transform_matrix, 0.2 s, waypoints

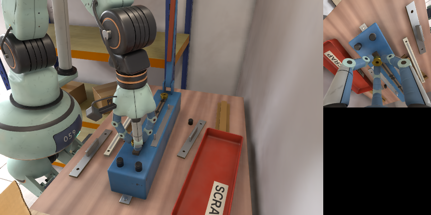R 388 -141 112, 0 1 -100, -51 86 1, 20, tips 0 -18 146, 16 9 146, -15 9 147. Base. Camera 570 -490 453, -28 79 -54, 94 33 1
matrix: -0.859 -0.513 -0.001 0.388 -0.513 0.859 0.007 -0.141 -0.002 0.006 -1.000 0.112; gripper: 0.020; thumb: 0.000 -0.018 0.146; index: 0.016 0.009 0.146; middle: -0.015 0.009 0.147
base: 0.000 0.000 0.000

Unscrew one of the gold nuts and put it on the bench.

matrix: -0.859 -0.513 -0.001 0.377 -0.513 0.859 0.007 -0.144 -0.003 0.006 -1.000 0.122; gripper: 0.005; thumb: 0.000 -0.007 0.141; index: 0.002 0.002 0.138; middle: -0.001 0.000 0.139
base: -0.001 0.000 0.000
